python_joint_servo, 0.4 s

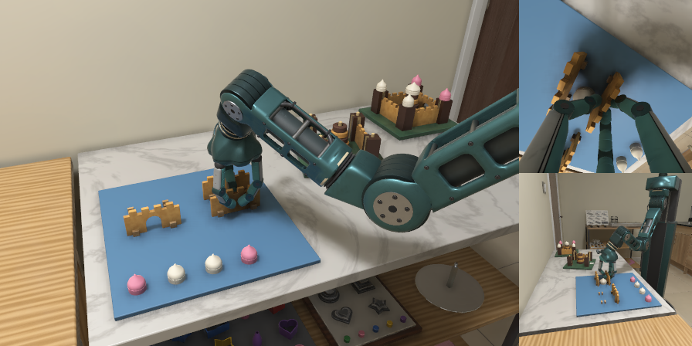R joints 4 35 85 -25 -88 -145, 598 -81 42, 0 0 -100, -71 71 0, 10, tips 0 -15 153, 9 5 153, -12 7 152. Torso joints 550. Base. Camera 283 528 514, 34 -78 -52, -92 -40 0
arm.servo_j([0.066, 0.610, 1.479, -0.435, -1.529, -2.533])
arm.gripper.move(0.010)
arm.move_thumb(0.000, -0.015, 0.153)
arm.move_index(0.009, 0.005, 0.153)
arm.move_middle(-0.012, 0.007, 0.152)
torso.move(0.550)
base.move(0.000, 0.000, 0.000)

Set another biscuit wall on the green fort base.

arm.servo_j([0.064, 0.614, 1.487, -0.436, -1.540, -2.537])
arm.gripper.move(0.000)
arm.move_thumb(0.000, -0.003, 0.148)
arm.move_index(-0.001, -0.001, 0.147)
arm.move_middle(-0.002, 0.000, 0.147)
